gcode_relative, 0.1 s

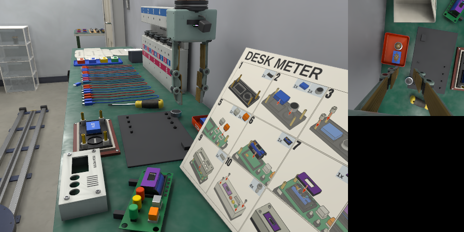R 867 483 96, 2 0 -100, -66 -75 -1, 54. Base. Camera 1214 -178 346, -48 79 -40, 85 52 1

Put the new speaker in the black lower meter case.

G91 G1 X-15.1 Y6.3 Z-2.0 A0.0 B-0.1 C0.4 S53.9
